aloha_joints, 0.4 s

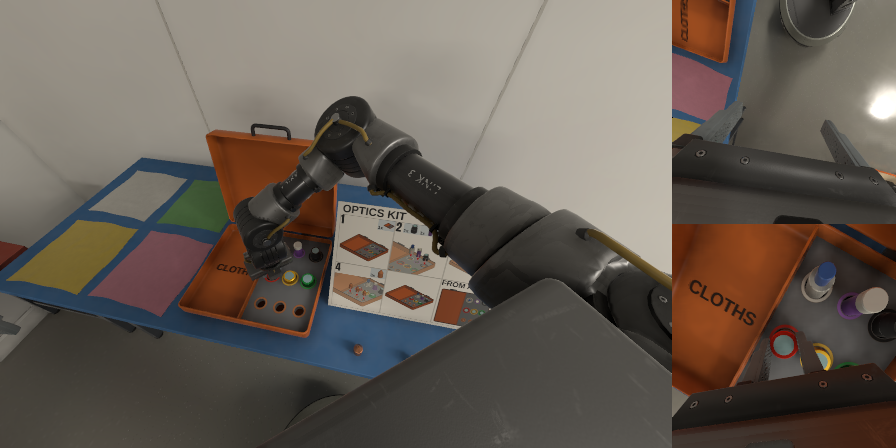R joints 91 -2 -127 92 -52 -20 -2, 541 -29 50, 35 3 -94, 8 -100 -1, 34. L joints 147 51 -131 139 -69 27 -130, 361 340 345, 0 -1 -100, -87 50 0, 110. Torso joints 789. Base. Head -26 49. Camera 121 -34 682, 59 -29 -75, -43 -90 0
[2.571, 0.889, -2.283, 2.426, -1.213, 0.472, -2.261, 1.00, 1.590, -0.031, -2.218, 1.601, -0.906, -0.355, -0.032, 0.31, 0.789, 0.000, 0.000, 0.000, -0.450, 0.851]

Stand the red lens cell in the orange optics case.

[2.572, 0.889, -2.283, 2.426, -1.214, 0.474, -2.262, 1.00, 1.545, -0.011, -2.170, 1.576, -0.941, -0.385, -0.074, 0.26, 0.789, 0.000, 0.000, 0.000, -0.450, 0.851]
